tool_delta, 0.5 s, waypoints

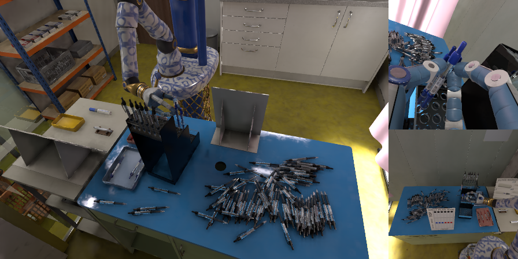R -120 570 632, 76 6 -65, -65 0 -76, 7, tips 0 -18 147, 7 6 147, -6 5 147. Base. Camera 858, -5 73 68, 100 7 0

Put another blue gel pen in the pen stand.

R482500501500499500493t500506498i493494496m507494496 B500500500
